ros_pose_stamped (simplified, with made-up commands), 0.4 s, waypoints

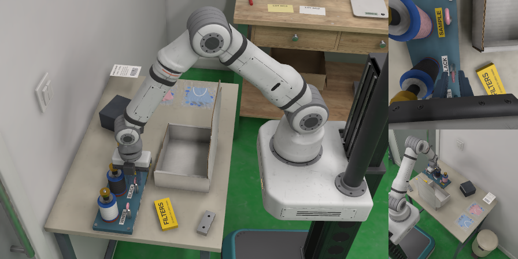R 566 82 77, -1 0 -100, -99 11 1, 20. Base. Camera 361 985 1182, 1 -72 -70, -100 -2 0
pose: {position: {x: 0.5656, y: 0.0818, z: 0.0770}, orientation: {x: 0.666, y: -0.746, z: -0.002, w: 0.002}}
gripper: {position: 0.0197}
base: {forward: 0.0000, left: 0.0000, turn_left: 0.000}

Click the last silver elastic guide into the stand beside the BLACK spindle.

pose: {position: {x: 0.5628, y: 0.0811, z: 0.1067}, orientation: {x: 0.666, y: -0.746, z: -0.002, w: 0.002}}
gripper: {position: 0.0497}
